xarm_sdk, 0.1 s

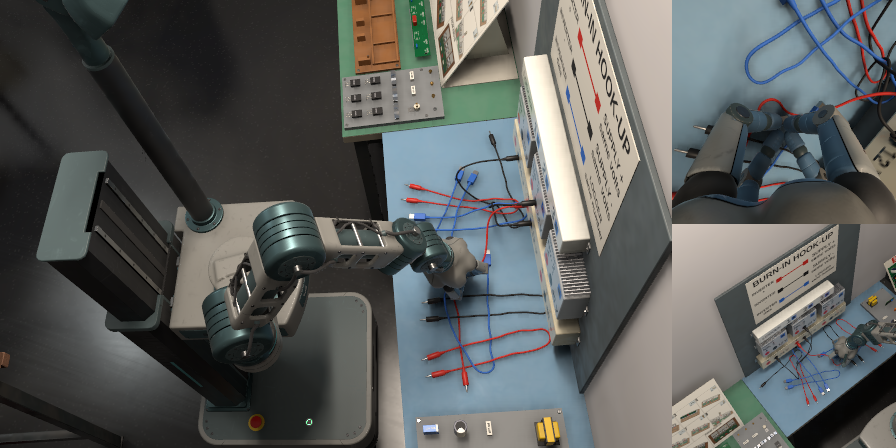R 510 22 38, 28 22 -93, 95 -15 25, 11, tips 0 -17 154, 12 0 152, 0 13 152, -13 0 152. Base. Camera 469 -580 1377, -15 48 -87, 99 3 -16
arm.set_servo_cartesian([510.4, 22.4, 38.2, 164.7, -14.9, 84.9])
arm.set_gripper_position(56)
arm.move_thumb(0.0, -16.7, 153.6)
arm.move_index(12.3, 0.0, 151.9)
arm.move_middle(0.0, 12.8, 151.9)
arm.move_ring(-12.7, 0.0, 151.7)
base.move(0.0, 0.0, 0.0)

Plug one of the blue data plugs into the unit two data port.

arm.set_servo_cartesian([510.1, 22.8, 30.2, 164.8, -14.9, 84.9])
arm.set_gripper_position(93)
arm.move_thumb(0.0, -22.2, 156.2)
arm.move_index(19.2, 0.0, 156.0)
arm.move_middle(0.0, 19.7, 156.0)
arm.move_ring(-19.6, 0.0, 155.8)
